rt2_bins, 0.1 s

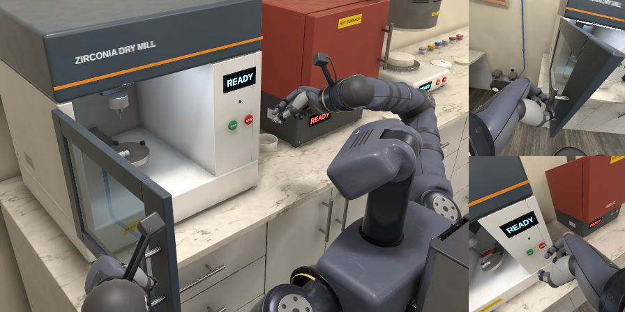R 444 -108 1203, 54 59 -60, 73 -68 -1, 16, tips 15 25 124, 15 68 125, 6 43 74, -10 40 66, -22 39 60. L 196 412 1168, 24 -67 -70, -94 -33 0, 2, tips 15 -34 125, 16 -58 125, 6 -44 74, -10 -40 66, -21 -39 60. Camera -322 653 1705, 67 -55 -50, -63 -77 0

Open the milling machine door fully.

0 134 143 121 125 128 131 213 128 128 128 128 128 128 128 128 128 128 128 128 128 128 128 131 143 128 128 129 133 254 128 127 127 128 128 128 128 128 128 128 128 128 128 128 128
